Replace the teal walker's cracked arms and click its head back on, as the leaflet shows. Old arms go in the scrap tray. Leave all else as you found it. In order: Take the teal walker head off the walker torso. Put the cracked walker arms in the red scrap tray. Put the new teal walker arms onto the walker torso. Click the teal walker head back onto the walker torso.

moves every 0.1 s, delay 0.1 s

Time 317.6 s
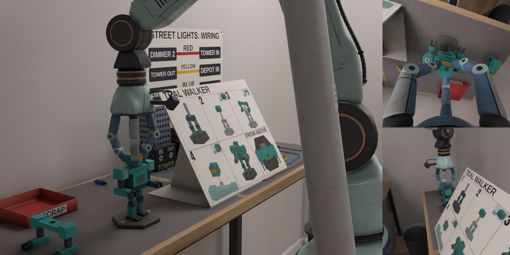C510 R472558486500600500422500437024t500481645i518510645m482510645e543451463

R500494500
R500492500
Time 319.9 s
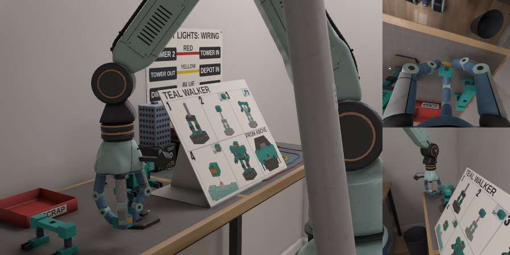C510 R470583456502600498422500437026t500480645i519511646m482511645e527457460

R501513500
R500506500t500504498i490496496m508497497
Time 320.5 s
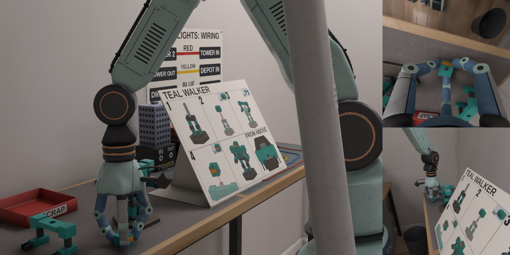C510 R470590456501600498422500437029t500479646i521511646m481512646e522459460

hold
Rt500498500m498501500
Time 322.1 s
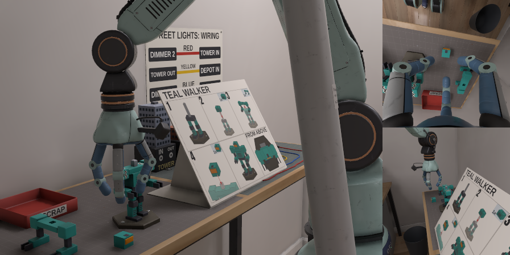C510 R470564456500600499416499445053t500465646i529517647m471517647e540452459

R503472533500506500500
R505487544500506500500
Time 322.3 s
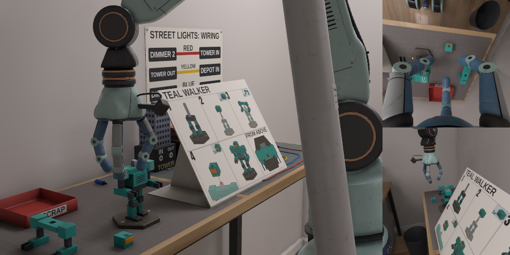C510 R470553462499600499413499451053t500465646i530517647m471517647e548450460

R506497549501506500500
R505502547501506500500
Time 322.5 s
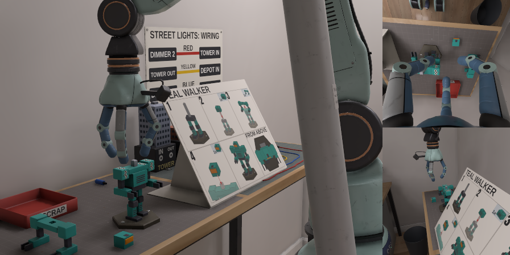C510 R471551470499600499411499454053t500465646i530517647m471517647e548450460

R504512536501504500500
R503522523501502500500
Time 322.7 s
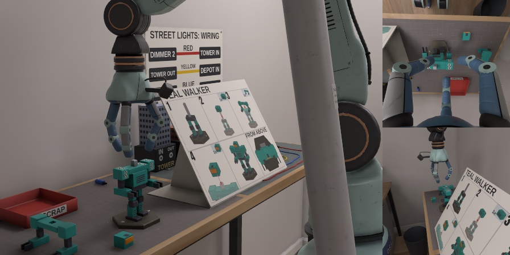C510 R472551480499600499409499458053t500465646i530517647m471517647e548450461

R502525510
R501522503
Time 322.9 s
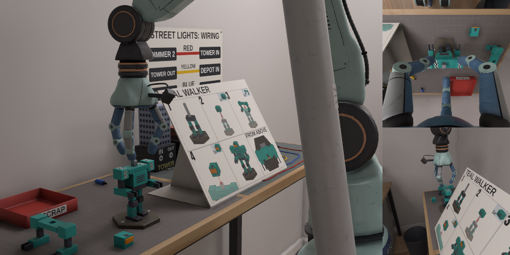C510 R473556485499600499409499459053t500465646i530517647m471517647e545451462

R500515500
R500508500
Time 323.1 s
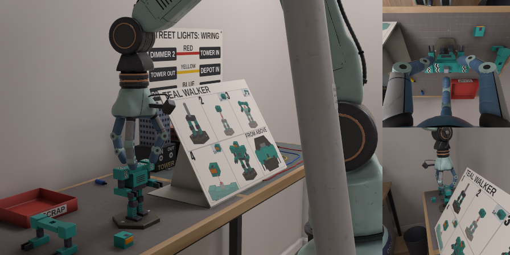C510 R473561486499600500409499459053t500465646i530517647m471517647e543451463

R500503500
hold
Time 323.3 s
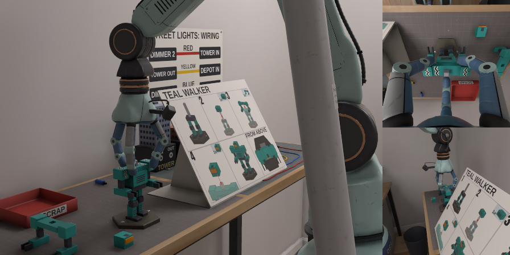C510 R473563486499600500409499459053t500465646i530517647m471517647e542452463

hold
Rt500511500i490494500m509494500
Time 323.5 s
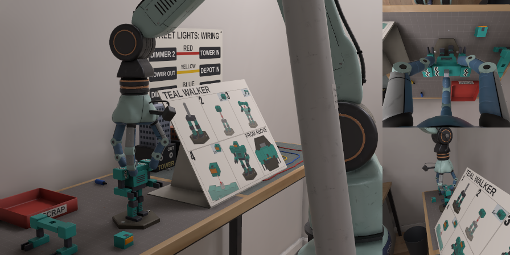C510 R473563486499600500409499459053t500465646i530517647m471517647e542452464

hold
Rt500502500i496498499m503498499
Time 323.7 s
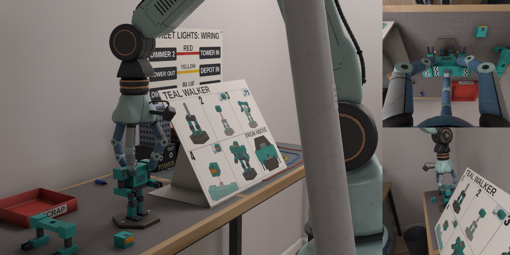C510 R473563486499600500409499459038t500473647i524513647m476514647e542452464

Rt500505498i492496497m508495497
Rt500506498i491495496m510494496
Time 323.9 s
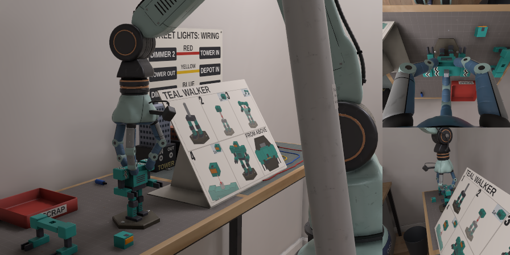C510 R473563486499600500409499459037t500473646i522512646m477513646e542452464

hold
Rt500502499i494497498m507497498
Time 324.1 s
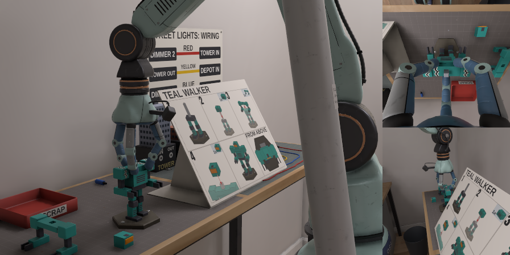C510 R473563486499600500409499459034t500476646i522512646m477513646e542452464

Ri494498498
hold
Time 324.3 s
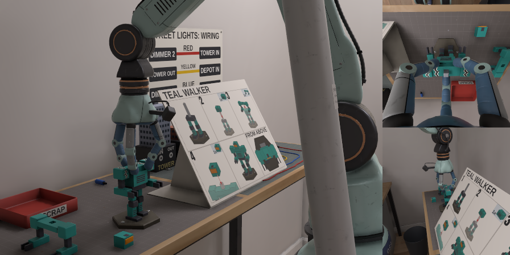C510 R473563486499600500409499459034t500476646i522511646m478513646e542452464

Rm507496498
Ri494499498
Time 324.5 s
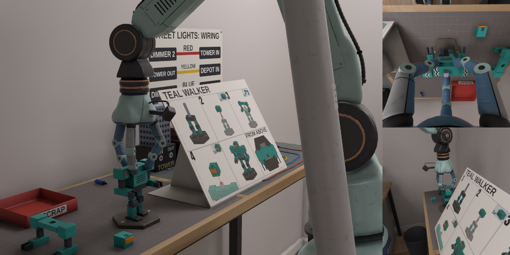C510 R473563486499600500409499459034t500475645i522511646m478513646e542452464

hold
R500497500
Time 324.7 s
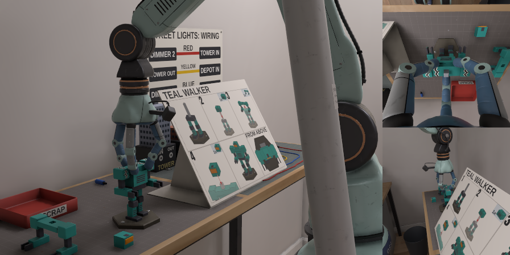C510 R473563486499600500409499459034t500475645i522512646m478513647e542452464

R500490500m507496497
R500481500
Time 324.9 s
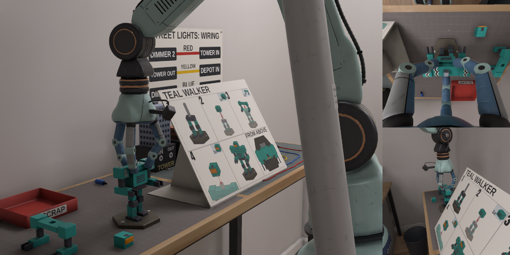C510 R473562486499600500409499459034t500475645i521511646m477513647e542452463

R500474500t500502500
R497470501
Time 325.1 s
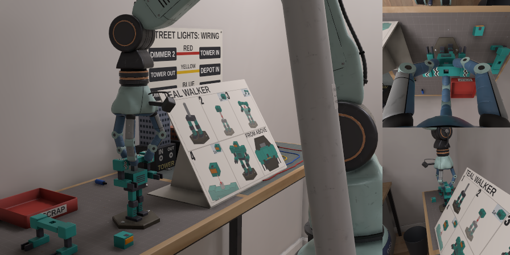C510 R473555486499600500409499459034t500475645i521511646m477512647e545451462

R488466503500500499500m508496497
R477467505t500503499i494499498
